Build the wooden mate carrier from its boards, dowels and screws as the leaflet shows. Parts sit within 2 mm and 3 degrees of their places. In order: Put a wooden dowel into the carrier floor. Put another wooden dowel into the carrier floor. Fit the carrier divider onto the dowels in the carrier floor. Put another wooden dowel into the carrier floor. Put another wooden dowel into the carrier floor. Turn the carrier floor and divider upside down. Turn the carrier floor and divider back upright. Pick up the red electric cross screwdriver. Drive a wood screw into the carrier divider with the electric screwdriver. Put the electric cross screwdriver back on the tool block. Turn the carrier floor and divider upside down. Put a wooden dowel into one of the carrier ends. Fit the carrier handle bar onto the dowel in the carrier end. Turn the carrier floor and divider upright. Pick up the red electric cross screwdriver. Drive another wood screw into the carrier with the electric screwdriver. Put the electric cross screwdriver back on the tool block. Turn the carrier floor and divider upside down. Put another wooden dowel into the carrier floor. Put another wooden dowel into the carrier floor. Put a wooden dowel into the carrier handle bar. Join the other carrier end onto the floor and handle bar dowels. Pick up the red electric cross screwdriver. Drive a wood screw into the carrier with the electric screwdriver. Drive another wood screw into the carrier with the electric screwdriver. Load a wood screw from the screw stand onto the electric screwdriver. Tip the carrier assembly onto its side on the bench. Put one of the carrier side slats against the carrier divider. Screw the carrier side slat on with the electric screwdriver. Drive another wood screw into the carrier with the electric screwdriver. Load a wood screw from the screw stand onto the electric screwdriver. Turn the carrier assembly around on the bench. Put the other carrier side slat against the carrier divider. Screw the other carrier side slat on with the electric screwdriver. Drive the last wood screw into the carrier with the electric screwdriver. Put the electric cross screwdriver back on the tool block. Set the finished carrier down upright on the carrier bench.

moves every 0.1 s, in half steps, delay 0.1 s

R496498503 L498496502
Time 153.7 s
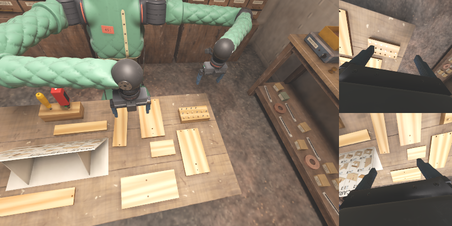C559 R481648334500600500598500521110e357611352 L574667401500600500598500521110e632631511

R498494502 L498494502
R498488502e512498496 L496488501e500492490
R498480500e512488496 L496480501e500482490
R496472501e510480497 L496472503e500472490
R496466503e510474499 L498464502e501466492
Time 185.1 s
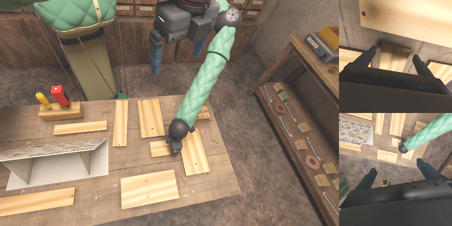C559 R512570324500600500582500558110e391532292 L530713324500600500517500401101e572595427

L496528501
L498526498
L498516500
hold
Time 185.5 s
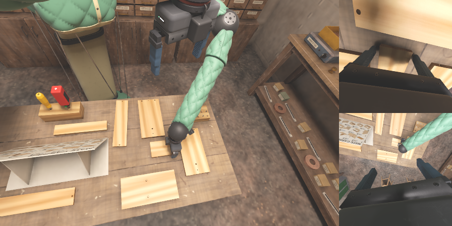C559 R512570324500600500582500558110e391532292 L530719324500600501517501401101e570598425

L498496500
hold
L496496501500500500460
L498496502500500500460
L498498502500500498460
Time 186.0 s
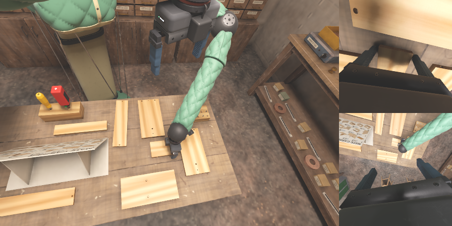C559 R512570324500600500582500558110e391532292 L530719324500600501517501401099e570598425

L498498500500500498460
R496500501 L498496500500500500490
R491510493502504500500 L498484500500498500490e494496489
R483524484506510499460 L498466500500498498490
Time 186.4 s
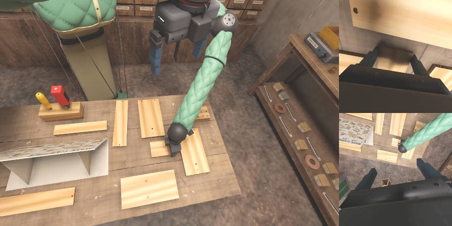C559 R512570324500600500582500558110e390533291 L530719324500600501517501401084e570597425

R475540471514522500460 L491440495498494500500
R468552460522538501460 L482422491497484505500
R461560455529550502460 L468414476493466509500e504480497
R461560453531556503460 L455422466492452513500e497492490
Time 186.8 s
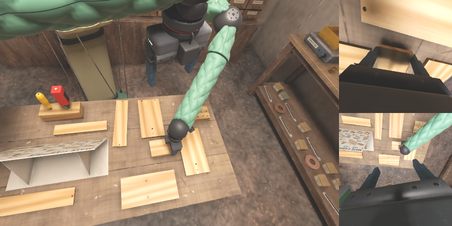C559 R508579317500599512592495540069e381543288 L528706322498600498525499403084e573591427

R460560451531558507500 L443432460491444518500e492504487
R462562451534560509500 L441440454491438520500e487514484
R463560453534560509500 L438446453491436522500e485518482
R463558453532560511500 L436452453493436523500e481524479
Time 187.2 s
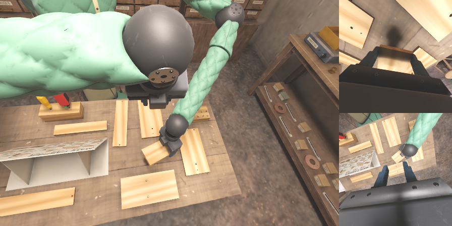C559 R500593307505594534600496498040e369554286 L517694313489599490562499422084e573591426

R465556453532560513500 L439456455494438525500e481526481
R464556451533560517500 L439456455496436529500e479530479
R464558451533558517500 L439458455497436531500e479530481
R469556452533558517500 L441458454499438531500
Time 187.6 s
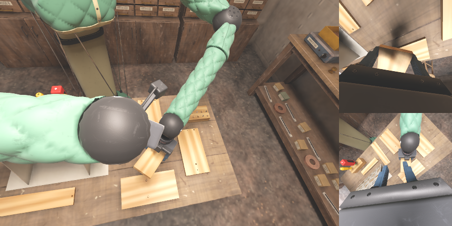C559 R493605296513585551590511457040e358564285 L504685303478595479590511457084e570594423

R469558452533558519500 L443458456501442532500
R468556450534556521500 L448460461503446532500
R469556452534554521500e479540505 L455462466502454528500
R468558450534556523500e481536505 L462466473501464522500
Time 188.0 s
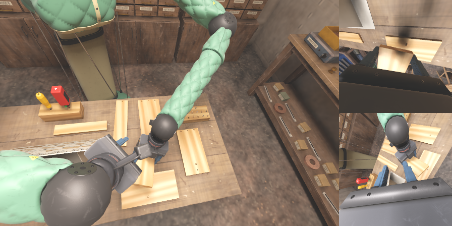C559 R486617285525574562562537431040e348572286 L493677294468590469595532496084e567599421

R471556452534554523500e488536504 L471472480500478514500
R472558452534554525500 L480478487501488508500
R475558453534552525500 L491484493e487500482
R472562452536554527500
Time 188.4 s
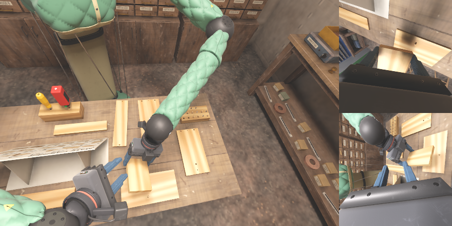C559 R480630274539563567525563426040e341578287 L487672289465587466591541510084e566599418

R475564455538554527500 L501496504
R480564459536552525500
R487562466534550525500
R494560473532546524500
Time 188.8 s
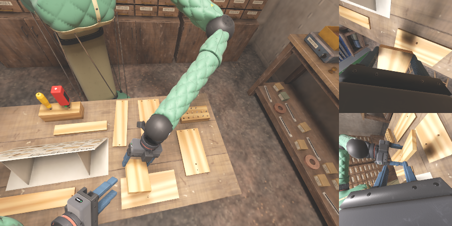C559 R475644264553554565486582444040e336584289 L487672289465587466591541510084e566599418

R507556493527534518500
R518546509518522511500
R523534521509512505500
R519518521e532514499 L501496504498500500500
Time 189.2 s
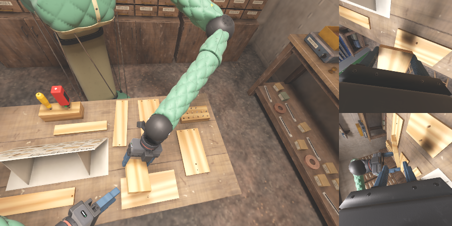C559 R477655263561550562465587464040e337590290 L487672289465587466591541510084e566599418

R513506516e532508497
R505498509498500500500e526508498
hold
hold
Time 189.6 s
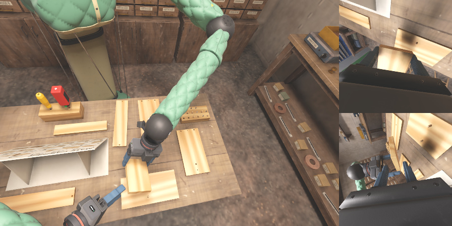C559 R479657265561550561465587465040e338589290 L487672289465587465591541510084e566599419

hold
hold
R501494504
R501492506 L503496506
L503496506
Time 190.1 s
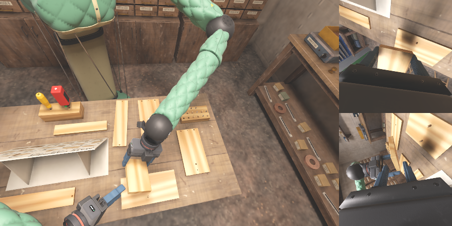C559 R479657265561550561465587465040e338589290 L487672289465587465591541510084e566599419

L503496506
hold
hold
hold
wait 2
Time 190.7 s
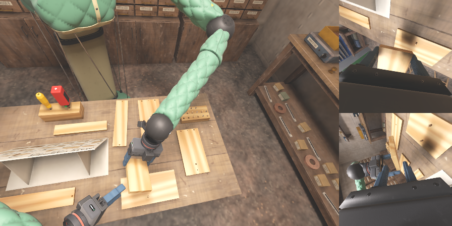C559 R479657265561550561465587465040e338589290 L488672290465587465591541510084e566599419

R513506516
R527516528
R534522535
R531522534
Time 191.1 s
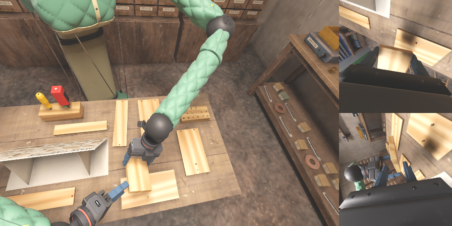C559 R483660269561550561465587465040e341591290 L488672290465587465591541510084e566599419

R529522532
R529520532500500500500
R531520534
R529520532
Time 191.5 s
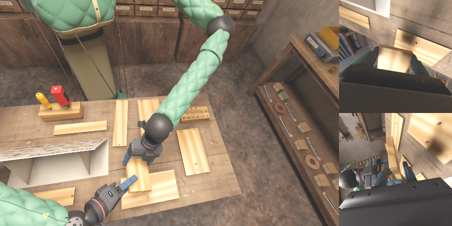C559 R489665275561550562465587465040e345595290 L488672290465587465591541510084e566599419

R519512521
hold
hold
R498496502500500500460
hold
